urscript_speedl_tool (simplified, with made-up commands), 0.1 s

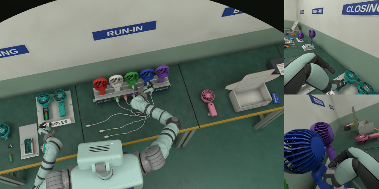R 75 1725 851, -13 41 90, 99 5 12, 12, tips 13 23 104, 13 56 105, 6 37 59. L -531 1618 523, 7 58 81, 100 -1 -7, 11, tips 13 -23 104, 13 -56 106, 5 -36 62. Base. Camera 1894, 2 91 41, 100 -2 0

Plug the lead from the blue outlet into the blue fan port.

right: speedl(in_tool([-0.026, 0.010, -0.038, 0.12, 0.52, -0.20]), a=5)
right: rq_move(212)
right: set_thumb([0.000, 0.000, 0.000])
right: set_index([0.001, -0.012, 0.002])
right: set_middle([0.000, 0.000, 0.000])
left: speedl(in_tool([-0.001, 0.000, -0.004, 0.00, 0.00, 0.00]), a=5)
left: rq_move(220)
left: set_thumb([0.000, 0.000, 0.000])
left: set_index([0.000, 0.000, 0.000])
left: set_middle([0.000, 0.000, 0.000])
set_base([0.000, 0.000, 0.00])
